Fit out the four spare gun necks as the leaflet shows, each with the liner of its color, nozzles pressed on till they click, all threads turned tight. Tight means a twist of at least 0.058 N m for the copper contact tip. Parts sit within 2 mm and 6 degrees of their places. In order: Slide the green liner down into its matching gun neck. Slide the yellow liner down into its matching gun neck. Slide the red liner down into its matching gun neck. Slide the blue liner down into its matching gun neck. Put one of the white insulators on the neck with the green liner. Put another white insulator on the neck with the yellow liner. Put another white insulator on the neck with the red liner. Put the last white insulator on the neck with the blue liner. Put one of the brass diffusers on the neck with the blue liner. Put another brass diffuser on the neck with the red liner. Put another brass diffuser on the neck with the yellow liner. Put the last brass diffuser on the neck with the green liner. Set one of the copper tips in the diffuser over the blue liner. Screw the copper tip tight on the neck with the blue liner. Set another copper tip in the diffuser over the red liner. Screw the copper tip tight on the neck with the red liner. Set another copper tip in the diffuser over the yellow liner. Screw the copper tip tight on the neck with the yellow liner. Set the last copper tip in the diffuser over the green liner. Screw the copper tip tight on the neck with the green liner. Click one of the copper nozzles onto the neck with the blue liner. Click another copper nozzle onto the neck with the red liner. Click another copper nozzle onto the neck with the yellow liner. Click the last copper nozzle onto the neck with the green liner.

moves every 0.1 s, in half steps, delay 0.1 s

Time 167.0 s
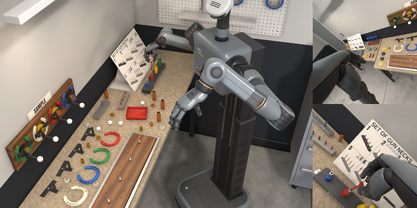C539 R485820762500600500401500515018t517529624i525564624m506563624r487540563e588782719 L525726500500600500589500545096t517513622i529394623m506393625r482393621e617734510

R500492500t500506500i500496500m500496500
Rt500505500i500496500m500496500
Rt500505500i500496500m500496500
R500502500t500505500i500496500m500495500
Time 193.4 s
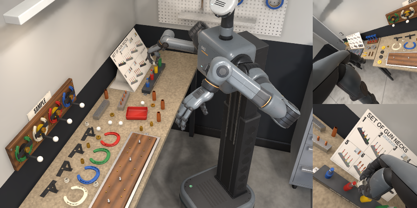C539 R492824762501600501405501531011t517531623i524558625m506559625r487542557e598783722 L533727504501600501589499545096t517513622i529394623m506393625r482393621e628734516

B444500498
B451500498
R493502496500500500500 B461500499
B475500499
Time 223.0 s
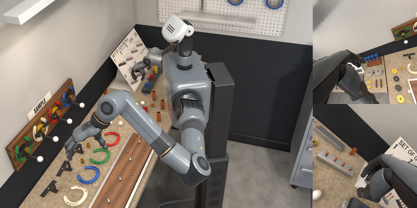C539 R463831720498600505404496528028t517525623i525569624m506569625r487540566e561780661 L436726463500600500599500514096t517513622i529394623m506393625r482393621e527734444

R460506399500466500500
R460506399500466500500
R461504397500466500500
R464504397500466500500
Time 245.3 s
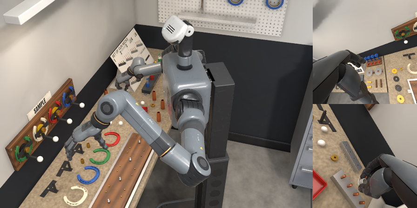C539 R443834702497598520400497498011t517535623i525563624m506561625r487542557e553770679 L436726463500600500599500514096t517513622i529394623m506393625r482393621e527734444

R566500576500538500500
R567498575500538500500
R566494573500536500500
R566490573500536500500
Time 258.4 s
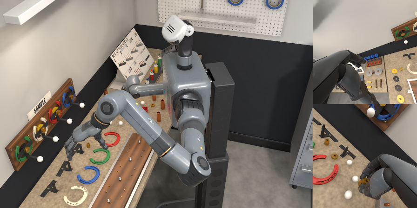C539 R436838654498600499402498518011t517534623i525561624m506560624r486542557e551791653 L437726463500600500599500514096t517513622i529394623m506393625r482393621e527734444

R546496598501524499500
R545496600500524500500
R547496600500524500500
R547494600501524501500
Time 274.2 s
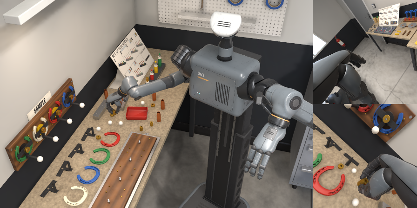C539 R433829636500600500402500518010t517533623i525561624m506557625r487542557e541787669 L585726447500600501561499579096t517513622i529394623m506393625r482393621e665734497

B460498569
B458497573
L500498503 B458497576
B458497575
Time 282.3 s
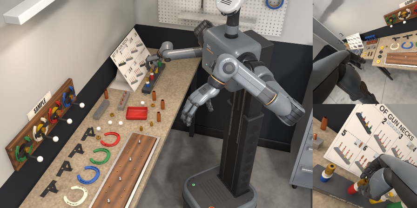C539 R485841762495600503411494544015t517530623i525563624m506559625r486543556e596782729 L536726507500600500590500544096t517513622i529394623m506393625r482393621e629734516

Rt500494500m500509500r500499505
Rt500497500r500499505
R500496500r500499505
R500478500i500501500r500499505
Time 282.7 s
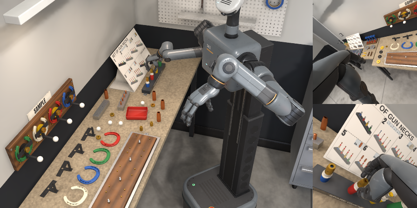C539 R485841762495600503411494545027t517525623i525568624m506568625r487542561e596782729 L536726507500600500590500544096t517513622i529394623m506393625r482393621e629734516

R500460497500498500500r500499505
R499456483500492500500r500499503
R497462465500484500500
R493474437499480499500e508480515
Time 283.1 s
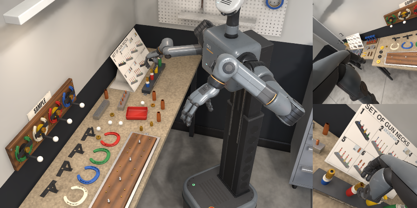C539 R485833759495600503409494541027t517525623i525569624m506568625r487540566e598779731 L536726507500600500590500544096t517513622i529394623m506393625r482393621e629734516

R489488414499478499500
R487500402499478499500
R487504399499478499500
R486506396499478499500
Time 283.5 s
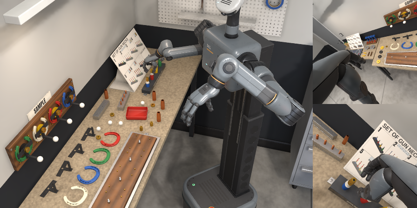C539 R482831740495600501403495525027t517525623i525569624m506568625r487540566e599778732 L536726507500600500590500544096t517513622i529394623m506393625r482393621e629734516

R486506396499478499500
R488506397499478499500
R488506397499478499500
R486508396499478499500
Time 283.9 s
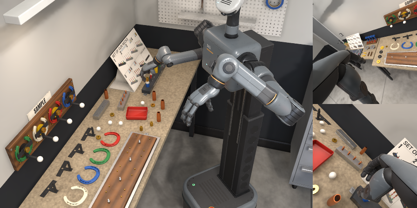C539 R479832717496600500400496509027t517525623i525569624m506568625r487540566e595782730 L536726507500600500590500544096t517513622i529394623m506393625r482393621e629734516

R486508396500478497500
R487506399500476500500
R487506399499476499500
R488506397499478499500
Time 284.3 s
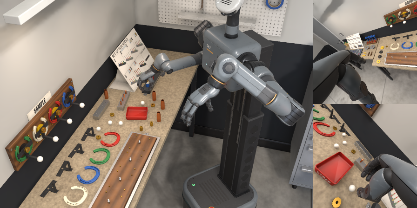C539 R476834695497600500400497491027t517525623i525569624m506568625r487540566e588787728 L536726507500600500590500544096t517513622i529394623m506393625r482393621e629734516

R486506396499478499500
R486506396499478499500
R488508397500478497500
R488510397499478499500
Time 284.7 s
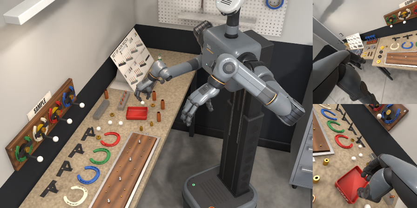C539 R474835672498600500403498475027t517525623i525569624m506568625r487540566e577794724 L536726507500600500590500544096t517513622i529394623m506393625r482393621e629734516

R487510399499478499500
R487516402500478500500
R488524409500478500500
R491532427499478499500
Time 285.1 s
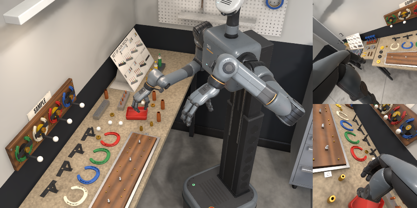C539 R471838650499600500409499459027t517525623i525569624m506568625r487540566e564799717 L536726507500600500590500544096t517513622i529394623m506393625r482393621e629734516

R495538449499478499500
R497540473499482499500
R500536492500488500500
R500522500
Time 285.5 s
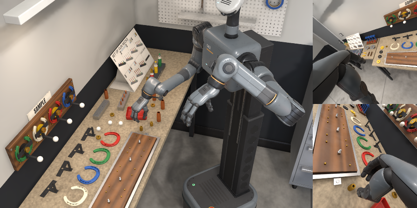C539 R469846640500600500416500446027t517525623i525569624m506568625r487540566e557801713 L536726506500600500590500544096t517513622i529394623m506393625r482393621e629734516

hold
hold
hold
R500516494
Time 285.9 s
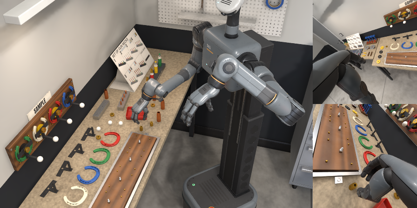C539 R469848640500600500417500445027t517525623i525569624m506568625r487540566e557801713 L536726507500600500590500544096t517513622i529394623m506393625r482393621e629734516

R499534489
R498544490
R500548497
R501544499
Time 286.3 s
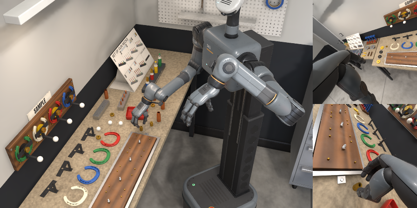C539 R469856638500600500417500445027t517525623i525569624m506568625r487540566e557801711 L536726507500600500590500544096t517513622i529394623m506393625r482393621e629734516

R501534501t500502500i500498500m500497499
R501520501t500504500i500496500m500494499
R500508500m500495500
R500502500t500503500i500496500m500496500
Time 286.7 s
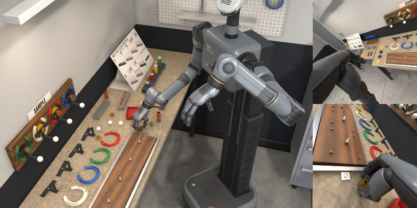C539 R469862638500600500417500445021t517527623i525566624m506564624r487540566e557802710 L536726507500600500590500544096t517513622i529394623m506393625r482393621e629734516

Rt500503500i500496500m500496500
Rt500503500i500496500m500495500
Rt500503500i500496500m500496500
Rt500499500i500496500m500501500
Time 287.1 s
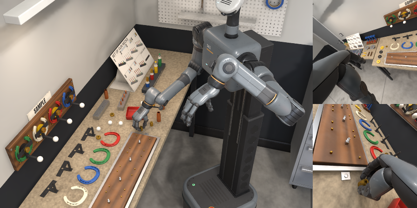C539 R469862638500600500417500445014t517530623i525561625m506560625r487540566e557802710 L536726507500600500590500544096t517513622i529394623m506393625r482393621e629734516

Ri500495500m500501500
Rt500506499i500499499m500497499
Rt501512497i500498498m500494498r500500497
Rt501509498i500499499m500496499
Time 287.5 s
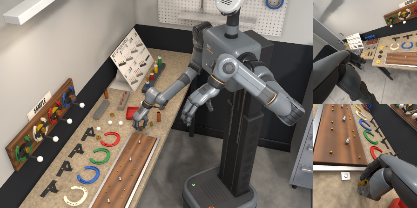C539 R469862638500600500417500445013t517530623i525559625m506559624r487540566e557802710 L536726507500600500590500544096t517513622i529394623m506393625r482393621e629734516

Rt501508498i500497499m500496498r500500497
R500498500t501510498i500495499m500494498r500500497
R500480503500506500500r500500497
R500460508500512500500r500500497
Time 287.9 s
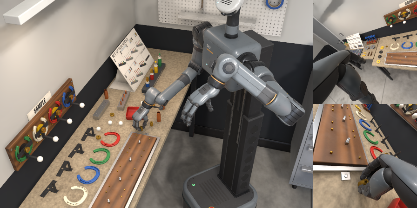C539 R469862638500600500416500445011t517532623i525560624m506559625r487540562e557802710 L536726507500600500590500544096t517513622i529394623m506393625r482393621e629734516

R502448521500516500500t501510497r500500497
R505444537500520500500
R508446556500522500500e531490525
R512452573500522500500t501511497i500494498m500493497r500501498
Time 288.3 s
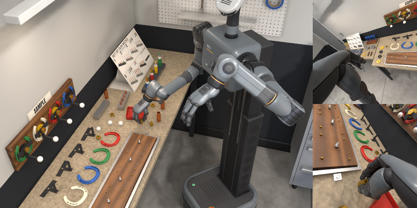C539 R470850644500600500410500457011t517532623i525560625m506559625r487540559e562802711 L536726506500600500590500544096t517513622i529394623m506393625r482393621e629734516

R514458589500522500500t501513496i499493498
R515462597500522500500t501514495m500492496r500501499
R515468603501522499500r500502499
R515474603501522499500i499493497
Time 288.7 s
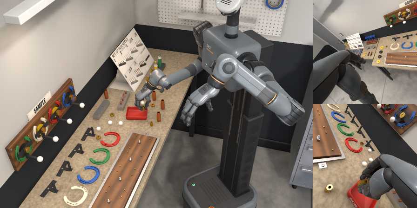C539 R473842661500600499404499471011t517532623i525560625m506559625r487541557e572798719 L536726507500600500590500544096t517513622i529394623m506393625r482393621e629734516

R515480603501520501500t501514496
R516482604501520501500
R516482604501522499500t500509498i500496499m500495498
R516482604501522499500
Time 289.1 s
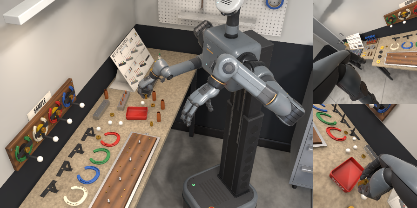C539 R477837687500600500401500489011t517532623i525559624m506558624r486543556e583791725 L536726507500600501590500544096t517513622i529394623m506393625r482393621e629734516

R516484604501522501500
R515484605501522501500
R515484605501522499500t501511497
R515484603501520499500
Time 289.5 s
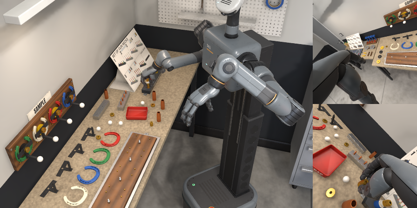C539 R480833710500600500400500506011t517531623i525560624m506558625r486543556e592785729 L536726507500600500590500544096t517513622i529394623m506393625r482393621e629734516

R515484603501520501500i500495498m500494497
R515484605501522501500t501512496i500494498m500493497
R516484604501522499500t501513496e516474515
R516484604501522499500e511474518
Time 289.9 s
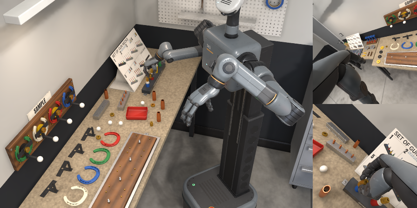C539 R484830733500600500402500522011t517532623i525559624m506558624r486543556e598779731 L536726507500600500590500544096t517513622i529394623m506393625r482393621e629734516

R515484605501522501500t501513496
R515484605501522501500
R516482604500522500500t501514496i499493498m500492497
R515482603501522499500e495500506
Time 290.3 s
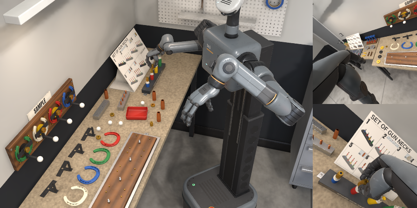C539 R488826756499600500407500538011t517532623i525559624m506558625r486543556e600774734 L536726507500600500590500544096t517513622i529394623m506393625r482393621e629734516

R515486600503522500500e487516496
R514492591500522500500e486514498
R511502572500522500500t501513496i500494498m500493496e486508501
R508512553503520500500t501511497i500495499e487510499
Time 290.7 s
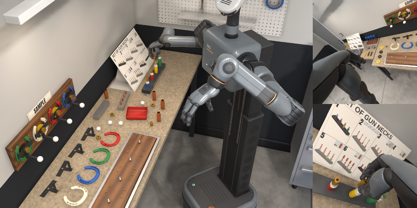C539 R491824777500600500415500552011t517532623i525559624m506558625r486543556e598775735 L536726507500600500590500544096t517513622i529394623m506393625r482393621e629734516

R504522528503514500500t500509497i500496498m500494497
R500528508
R500520500t500511497i500495498
Rt501511497
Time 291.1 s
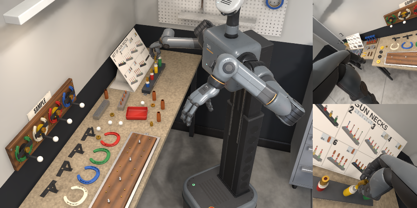C539 R492829783500600500420500559011t517531623i525559624m506558624r486543556e595778734 L536726507500600500590500544096t517513622i529394623m506393625r482393621e629734516

Ri500496499
hold
hold
R500504500503500500500
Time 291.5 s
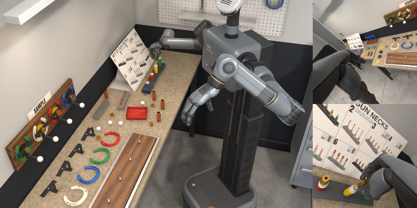C539 R492829783500600501419499559011t517531623i525560624m506558624r486543556e595778734 L536726507500600500590500544096t517513622i529394623m506393625r482393621e629734516

R500508500504500498500
R501510501
R501508501
R500508500t501512497i500495499m500493497
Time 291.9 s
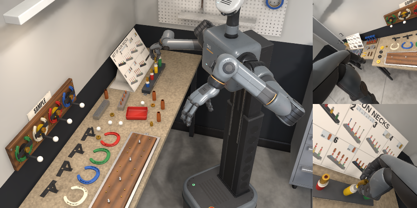C539 R492831783501600503419499559011t517531623i525560624m506558624r486543556e595779734 L536726507500600500590500544096t517513622i529394623m506393625r482393621e629734516

R500508500
R500508500i500494498
R500508500t501513496
R500508500
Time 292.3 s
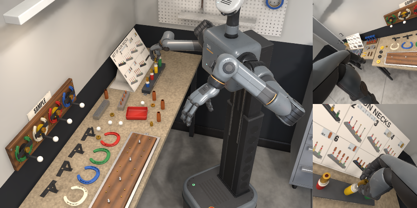C539 R492833783501600503419499559011t517532623i525559624m506558624r486543556e595779733 L536726507500600500590500544096t517513622i529394623m506393625r482393621e629734516

R500506500
R500506500
R500508500t500510497i500496499m500494497
hold
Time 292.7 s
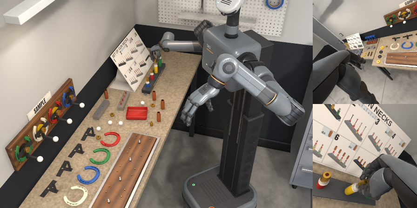C539 R492834783501600503419499559011t517532623i525559624m506558624r486543556e595780733 L536726507500600500590500544096t517513622i529394623m506393625r482393621e629734516

hold
hold
R501506499
R501512499
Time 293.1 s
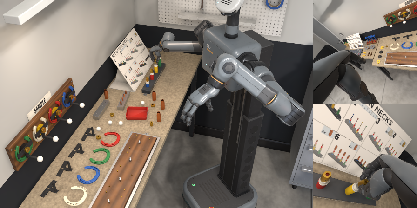C539 R492835783500600503419499559011t517532623i525560625m506559624r486543556e595780733 L536726507500600500590500544096t517513622i529394623m506393625r482393621e629734516

R500514500
R499512501t501509498m500495498
R500508500t500503499i500499499m500498499
R500504500t500499500i500501500m500501500
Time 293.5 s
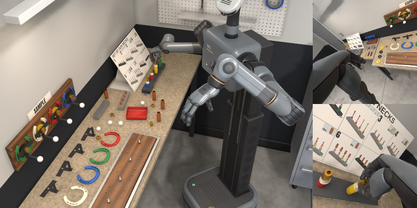C539 R492838783501600503419499559011t517531623i525560625m506559624r486543556e594781732 L536726507500600500590500544096t517513622i529394623m506393625r482393621e629734516

Rt500499500i500502500m500501500
Rt500498500i500502500m500502500
Rt500498500i500503500m500502500
Rt500495500i501506500m500508500r500499502
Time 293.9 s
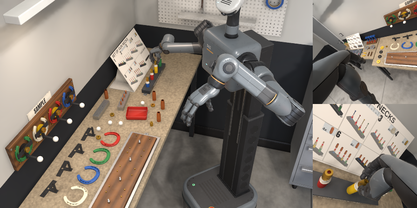C539 R492838783501600503419499559016t517529623i525562624m506561624r486543556e594781732 L536726507500600500590500544096t517513622i529394623m506393625r482393621e629734516

Rr500499505
Rt500498500i500504500r500499505
R501496499r500499505
R501478499r500499505
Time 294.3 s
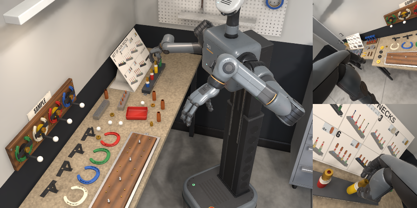C539 R492838783501600503419499559026t517525623i525568624m506568625r487542561e594781732 L536726507500600500590500544096t517513622i529394623m506393625r482393621e629734516

R501460499500498500500t500499500i500501500r500499505
R498456490500486500500
R497464476500474500500
R498478455500466500500
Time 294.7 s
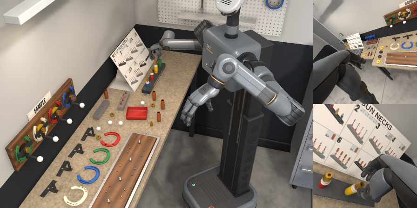C539 R492830781500600503415499553027t517525623i526569624m506568625r487540566e596778734 L536726507500600500590500544096t517513622i529394623m506393625r482393621e629734516

R497492435499464499500
R496500424497464500500e517498491
R496504418497464500500e513508482
R496508415500464500500
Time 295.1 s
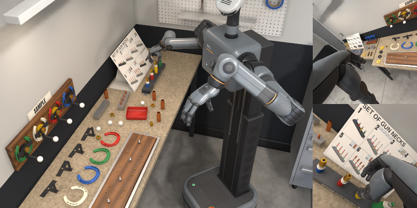C539 R491828767499600502404499529028t517525623i526569624m506568625r487540567e600774735 L536726507500600500590500544096t517513622i529394623m506393625r482393621e629734516

R495510417500464500500
R495510417497464500500e504506493
R496510418499464499500e499512489
R495510417499464499500e499504499
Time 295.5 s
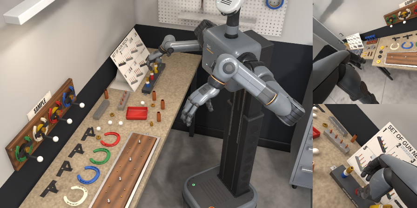C539 R490830748499600502400499502028t517525623i526569624m506568625r487540567e602774733 L536726507500600500590500544096t517513622i529394623m506393625r482393621e629734516

R495510417499464499500e493494510
R495510417497464500500e491492516
R496508418497464500500e487492518
R496510418499464499500e481496518
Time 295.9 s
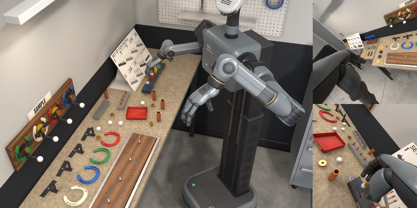C539 R488833730499600502403499474028t517525623i526569624m506568625r487540567e601774734 L536726507500600500590500544096t517513622i529394623m506393625r482393621e629734516

R495510417499464499500e475500518
R495510417499464499500e471502517
R495510417499464499500e468504517
R495508417500462500500e463506517
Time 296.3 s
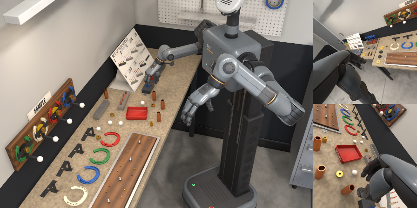C539 R487835711499600501414500449028t517525623i526569624m506568625r487540567e596774737 L536726507500600500590500544096t517513622i529394623m506393625r482393621e629734516

R496508418500464500500
R497510417497464500500
R496510415497464500500
R495508417499464499500
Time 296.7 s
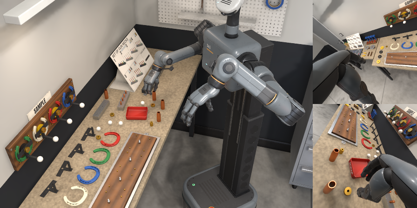C539 R487837693499600500432499427028t517525623i526569624m506568625r487540567e587776741 L536726507500600500590500544096t517513622i529394623m506393625r482393621e629734516

R493508418499464499500
R496510418499464499500
R495510417500464500500
R495510417500464500500e429526487
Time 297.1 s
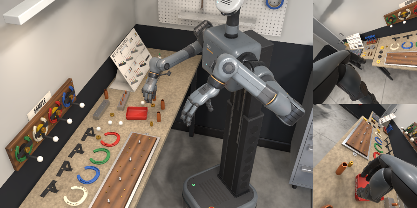C539 R485839674499600500454500411028t517525623i526569624m506568625r487540567e573779742 L536726507500600500590500544096t517513622i529394623m506393625r482393621e629734516

R496510418499464499500e430526479
R496510424499464499500
R497512429499464499500
R497516441499464499500
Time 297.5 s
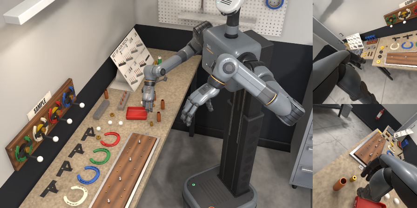C539 R484841657500600500480500402028t517525623i526569624m506568625r487540567e557784738 L536726507500600500590500544096t517513622i529394623m506393625r482393621e629734516

R498522455499466499500
R499528475500472500500
R499528489500482500500
R501518499499490499500
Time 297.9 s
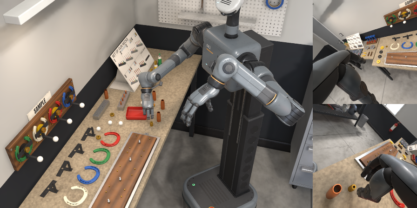C539 R484847648500600501504501400028t517525623i526569624m506568625r487540567e544786733 L536726507500600500590500544096t517513622i529394623m506393625r482393621e629734516

hold
hold
hold
R501516499
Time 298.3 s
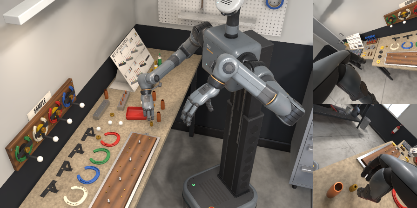C539 R484848648501600500506500400028t517525623i526569624m506568625r487540567e543787733 L536726507500600500590500544096t517513622i529394623m506393625r482393621e629734516

R504534498
R504546498
R501548499
R500542500
